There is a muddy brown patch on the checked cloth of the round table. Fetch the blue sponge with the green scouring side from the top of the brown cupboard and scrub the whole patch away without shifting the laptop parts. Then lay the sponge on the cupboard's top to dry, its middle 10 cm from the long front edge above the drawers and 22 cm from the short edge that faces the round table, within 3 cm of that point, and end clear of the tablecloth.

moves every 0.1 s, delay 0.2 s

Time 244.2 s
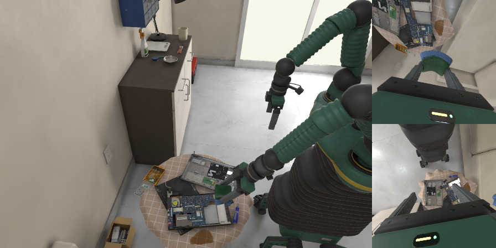C541 R596687472500600500484500401110e658573492 L536718395443582505491500400063e613593383

R501519500e499521500 L501519501e499521500
R500520501e499521500 L501519501e499521500
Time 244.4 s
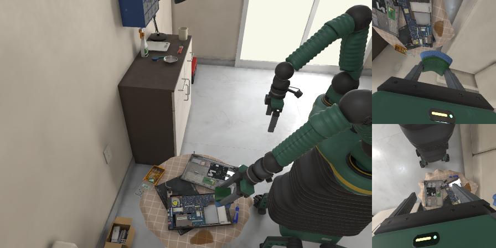C541 R597691472500600500484500401110e659578492 L536722396443582505491500400063e613597383

R501519501e499521500 L501518501e500520501
R502519501e499521500 L501518500e499521500
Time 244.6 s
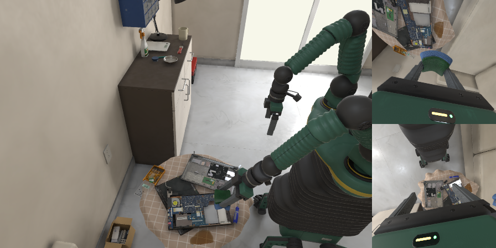C541 R596695472500600500484500401110e659582492 L536726396443582505490500400063e613601383

R501518501e499521500 L501518500e500520500
R501519501e499521500 L501519501e500521500
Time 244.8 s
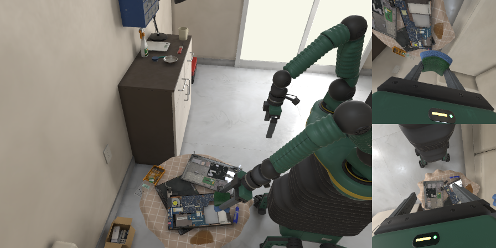C541 R596700472500600500484500401110e658587492 L536731396443582505491500400063e613606383

R501519501e499521500 L501519501e500521501
R501519501e499521500 L501518501e500521501
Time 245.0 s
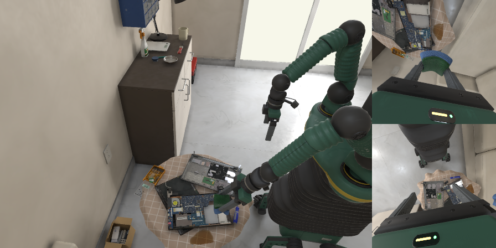C541 R596704472500600500484500401110e658591492 L536735395443582505491500400063e613610383

R501520501e499521499 L501518500e500521500
R501520501e499521499 L501519500e499521500
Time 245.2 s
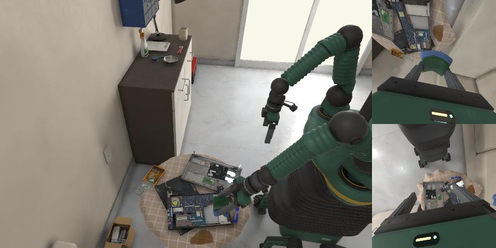C541 R596709472500600500484500401110e659595492 L536740396443582505491500400063e613615383

R501519500e499521500 L501519501e499521501
R501519500e499521500 L501519501e500521501
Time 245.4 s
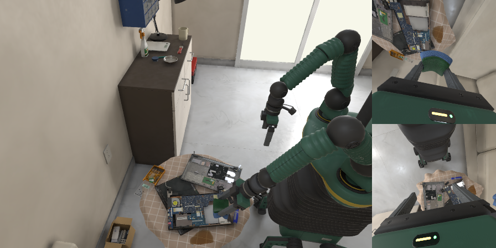C541 R596713472500600500484500401110e659600492 L536744395443582505490500400063e613619383

R501518501e500521500 L501518501e500521500
R501516501e501520500 L501515501e502519501
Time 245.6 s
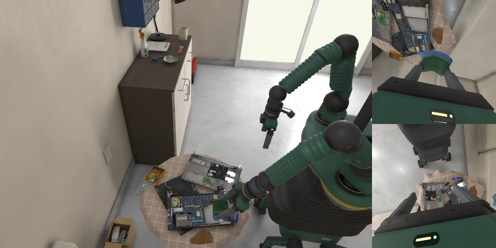C541 R596718472500600500484500401110e658604492 L536749396443582505491500400063e613624383

R501512500e502519501 L501511500e503516502
R501507501e501512501 L501507500e502510502
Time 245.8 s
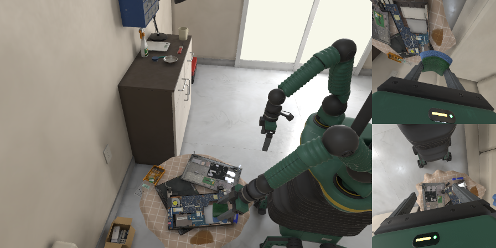C541 R596722472500600500484500401110e659609492 L536753396443582505490499400063e613628383

R501502501
hold
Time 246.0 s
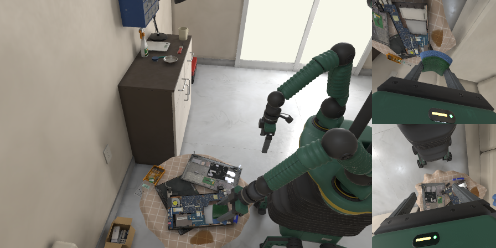C541 R596725472500600500484500401110e659613492 L536755395443582505491500400063e614632383

hold
hold
